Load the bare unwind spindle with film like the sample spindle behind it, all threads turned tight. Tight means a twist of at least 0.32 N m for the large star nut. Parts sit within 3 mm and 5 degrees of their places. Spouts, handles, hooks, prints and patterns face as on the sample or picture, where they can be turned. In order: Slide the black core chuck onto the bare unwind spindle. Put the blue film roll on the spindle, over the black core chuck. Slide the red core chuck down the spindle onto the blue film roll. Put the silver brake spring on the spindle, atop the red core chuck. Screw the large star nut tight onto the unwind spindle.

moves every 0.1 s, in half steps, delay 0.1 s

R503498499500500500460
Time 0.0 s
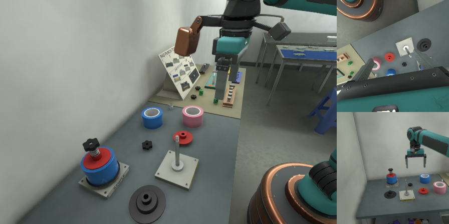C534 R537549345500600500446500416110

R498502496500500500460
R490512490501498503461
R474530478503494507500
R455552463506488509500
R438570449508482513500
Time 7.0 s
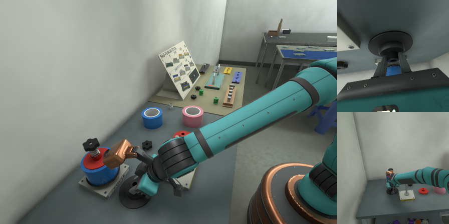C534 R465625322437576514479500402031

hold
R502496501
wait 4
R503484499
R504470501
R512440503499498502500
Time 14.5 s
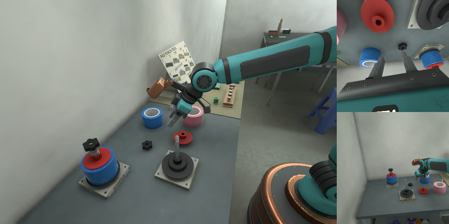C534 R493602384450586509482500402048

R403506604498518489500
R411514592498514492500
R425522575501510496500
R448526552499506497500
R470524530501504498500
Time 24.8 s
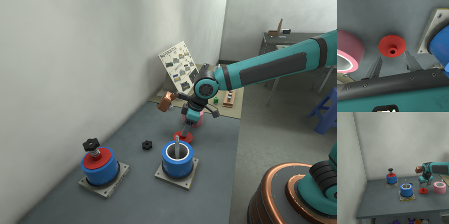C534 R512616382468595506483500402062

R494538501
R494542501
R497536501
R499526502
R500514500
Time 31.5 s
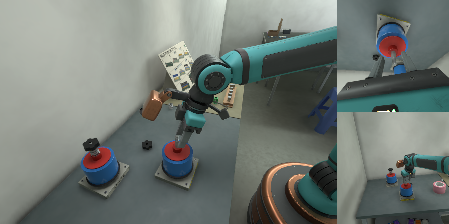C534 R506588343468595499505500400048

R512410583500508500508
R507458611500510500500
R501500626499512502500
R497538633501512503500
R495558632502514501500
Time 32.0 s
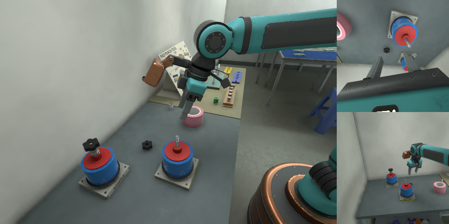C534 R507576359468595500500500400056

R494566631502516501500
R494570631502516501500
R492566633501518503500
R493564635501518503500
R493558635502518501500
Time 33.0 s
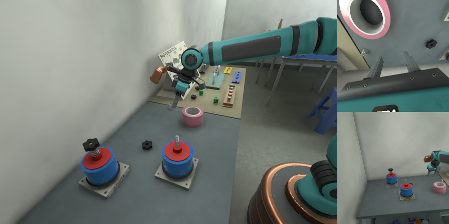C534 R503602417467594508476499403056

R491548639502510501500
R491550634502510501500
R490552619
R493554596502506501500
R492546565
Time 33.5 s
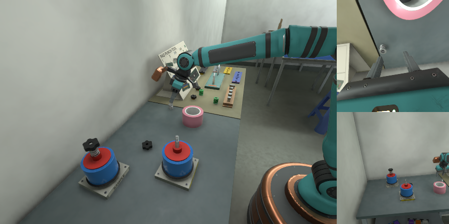C534 R500611443467594510470499405056

R494536537
R497520515
hold
hold
hold
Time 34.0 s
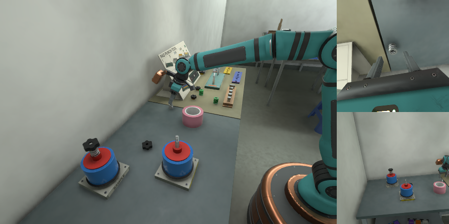C534 R499619451467594511469500405056

R498506499
R497518498
R494532498
R493542500
R494542501
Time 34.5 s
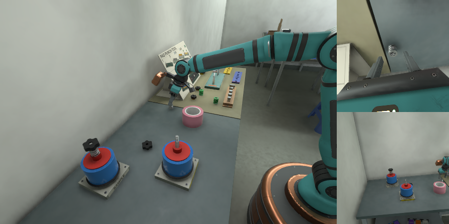C534 R498622451467594511469500405056

R494538501
R497528501
R497518501
R500510500
hold
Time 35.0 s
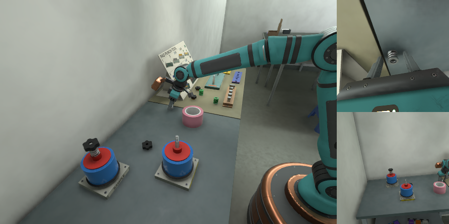C534 R497629452467594511469500405056

hold
R501498498500502500460
R500498500500502500460
R500498500500500500460
R502496501500500500468
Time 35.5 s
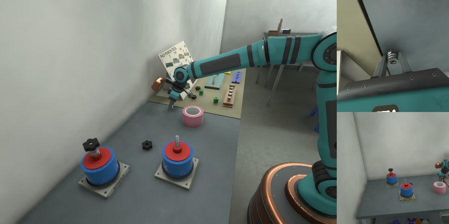C534 R497630452467594511468500405026

R503496499
hold
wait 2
R501484498
R503470492
R503448471500498500500
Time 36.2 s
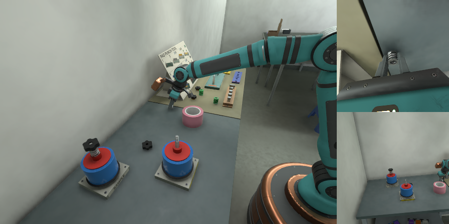C534 R497629452467594511468500405026

R504432445500496500500
R504422416500494500500
R506422395500492500500
R506424384500490500500
R506430376500488500500
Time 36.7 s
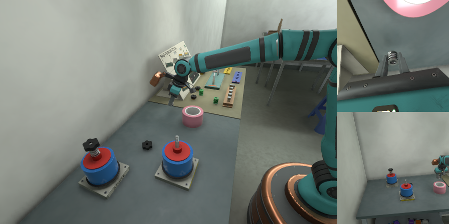C534 R498614435467594510472500404026

R506434374500488500500
R507438372499486502500
R507440372499484502500
R507440372497484501500
R508440370498482499500
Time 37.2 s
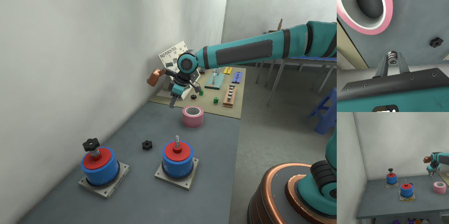C534 R499602409465594507482501402026

R505440371498482499500
R508442370500482500500
R508442370500482500500
R508444370499484502500
R506446369497484501500
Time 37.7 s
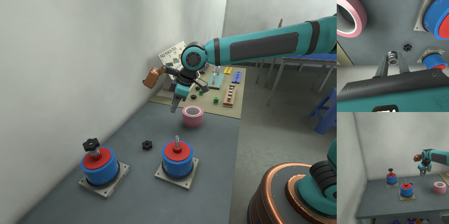C534 R500590382465594503494501400026

R506446369497486501500
R506448369498488499500
R508454367500490500500
R508464370500492500500
R507482382499492502500
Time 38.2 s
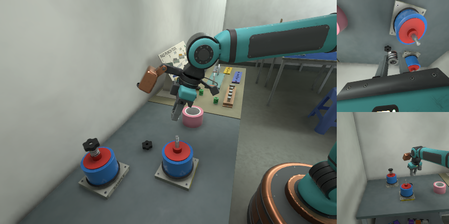C534 R501581355465594500503501400026

R507498404
R505514436497496501500
R505520465
R503516485
hold
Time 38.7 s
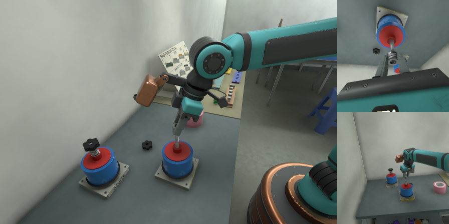C534 R502583341465594498505500400026

hold
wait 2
R503504502
R505510503
R505520503
R503524502
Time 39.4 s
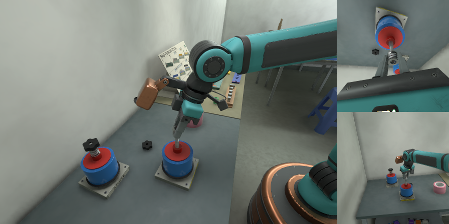C534 R502585341465594498505500400026

R502528501
R502530501
R502530501
R504528501
R504530501
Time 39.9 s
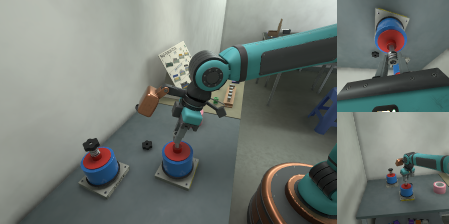C534 R502591342465594498505500400026

R503530499
R503526499
R502520501
R502512501
hold
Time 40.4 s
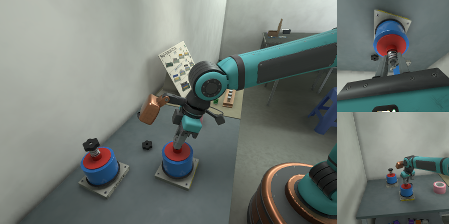C534 R502597341465594498505500400026

hold
R503500499500500500519
hold
hold
hold
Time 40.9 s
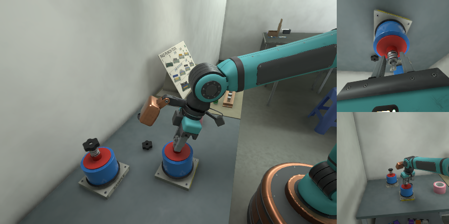C534 R502598341465594498505500400045

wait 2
R509482501
R513466502500498500500
R522442503500496500500
R524426507501492498500
R514420519501484496500
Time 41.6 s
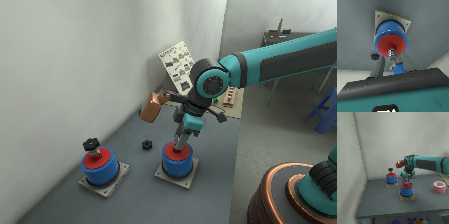C534 R503594342465594498506500400045

R493424536502476494500
R468448551501466491500
R451472561502460489528
R446496558502454489500
R448512552502454489500
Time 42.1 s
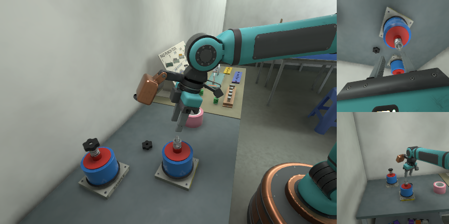C534 R501581349470595493524500403047

R455522542504454491500
R462528535505454489500
R465532530507454490500
R468534529507454490500
R470536526506454492500
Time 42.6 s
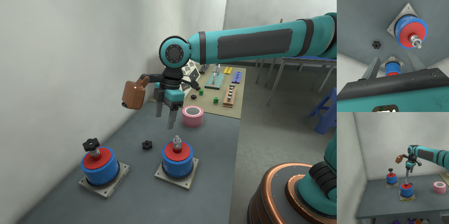C534 R490586358482598488557500418073

R470536526507454493500
R472538524508452491500
R472538524510452492500
R473542523510454492500
R472544524509454494500
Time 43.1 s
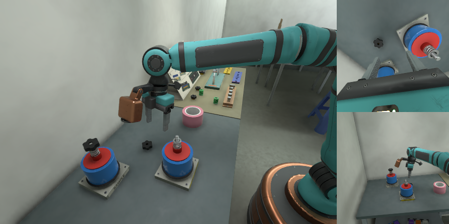C534 R484594362491599489580500440073

R469550525511454495500
R465556527511454495500
R462566527511454495500
R461572529511456498500
R462578527508460498500
